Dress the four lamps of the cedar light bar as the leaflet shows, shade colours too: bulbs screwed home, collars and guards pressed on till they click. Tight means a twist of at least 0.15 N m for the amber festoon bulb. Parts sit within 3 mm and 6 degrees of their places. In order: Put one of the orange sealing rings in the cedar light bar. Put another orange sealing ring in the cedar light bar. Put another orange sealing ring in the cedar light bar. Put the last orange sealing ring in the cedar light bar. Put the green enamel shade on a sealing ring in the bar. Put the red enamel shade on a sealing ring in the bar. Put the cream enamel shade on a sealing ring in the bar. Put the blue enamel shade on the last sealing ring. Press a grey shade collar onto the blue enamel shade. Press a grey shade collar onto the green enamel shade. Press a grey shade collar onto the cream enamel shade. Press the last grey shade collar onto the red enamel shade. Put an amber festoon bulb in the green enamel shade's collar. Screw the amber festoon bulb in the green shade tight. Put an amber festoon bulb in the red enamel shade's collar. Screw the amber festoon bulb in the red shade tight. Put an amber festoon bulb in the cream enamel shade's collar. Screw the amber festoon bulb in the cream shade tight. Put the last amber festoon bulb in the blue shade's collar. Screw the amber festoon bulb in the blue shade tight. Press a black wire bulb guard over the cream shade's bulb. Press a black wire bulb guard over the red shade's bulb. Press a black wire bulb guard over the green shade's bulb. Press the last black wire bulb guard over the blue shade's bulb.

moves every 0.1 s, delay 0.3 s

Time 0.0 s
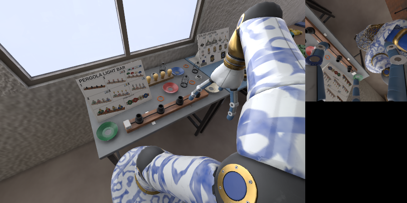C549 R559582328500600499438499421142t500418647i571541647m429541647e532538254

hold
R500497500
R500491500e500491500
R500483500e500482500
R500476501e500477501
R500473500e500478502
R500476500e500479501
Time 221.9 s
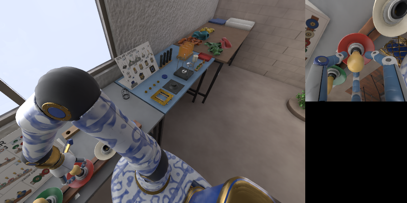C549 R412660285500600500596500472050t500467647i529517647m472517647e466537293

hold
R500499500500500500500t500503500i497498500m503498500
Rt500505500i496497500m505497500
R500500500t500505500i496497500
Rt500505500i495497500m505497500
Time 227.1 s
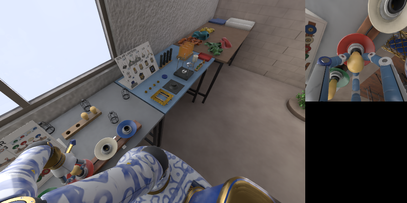C549 R412661285500600500583500445036t500474646i521513646m476513647e461549243

R501496500t500502499i498499499m503498499e500505492
R501497500t500499500i501500500m500501500e500505493
R501499500500496500500i501501500m499501500e499503496
R500499500500478500500t500499500i501501500m499501500e501496505
R500499500500458500500t500499500i502502500m498501500
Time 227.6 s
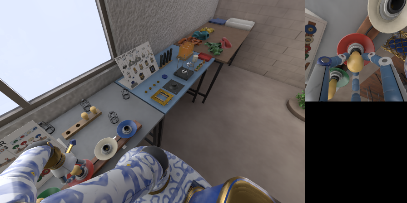C549 R412661285500600500583500445037t500473647i522513646m476513647e461551241

R500500501500449500500t500496500i505503500m496502500
R500500501501447500500t500495499i505503500m497502499e504484526
R500499500501447500500
R500499500500448500500t500499500i503501500
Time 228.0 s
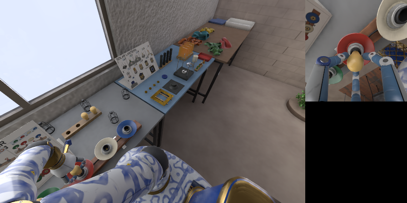C549 R412661285500600499599500483042t500471647i523514646m474514647e462547246

R500500500500448500500m500501500
R500500500501447500500
R500499500500447500500
R500499500500447500500
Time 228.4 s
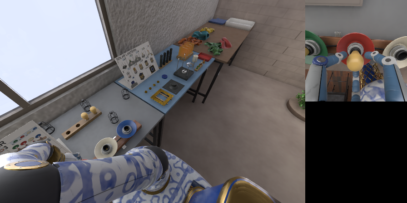C549 R412661285500600500582500558050t500466646i528517646m471516646e463542256

R500500501500448500500
R500500500500448500500
R500499500500447500500e501497512
R500499501501447500500
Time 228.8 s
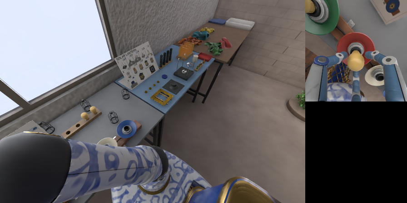C549 R412661285500600500516500599050t500467647i529517646m472516646e464539264

R500500500501448500500
R500500500500448500500
R500500500500447499500
R500499500500447499500
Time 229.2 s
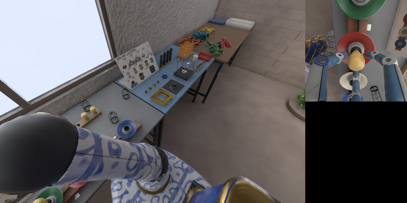C549 R412661285500600500441500581050t500467647i529517646m472516646e465538269

R500499500500448500500
R500500500500448500500
R500500500501447500500
R500500500501447500500
